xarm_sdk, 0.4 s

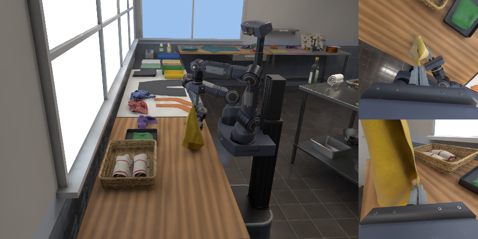R 416 144 87, 50 80 -35, 85 -53 0, 2. L 379 178 314, 0 0 -100, 41 -91 0, 2. Base. Camera 616 1813 905, -8 -92 -39, -100 8 2
right.set_servo_cartesian([416.4, 143.9, 87.3, -179.6, -69.8, 57.7])
right.set_gripper_position(14)
left.set_servo_cartesian([378.9, 177.6, 314.0, 179.9, 0.1, 24.1])
left.set_gripper_position(13)
base.move(0.0, 0.0, 0.0)

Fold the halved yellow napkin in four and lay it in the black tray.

right.set_servo_cartesian([414.9, 129.2, 95.6, -181.0, -67.4, 59.9])
right.set_gripper_position(0)
left.set_servo_cartesian([378.1, 180.4, 314.4, 180.2, -0.2, 19.5])
left.set_gripper_position(16)
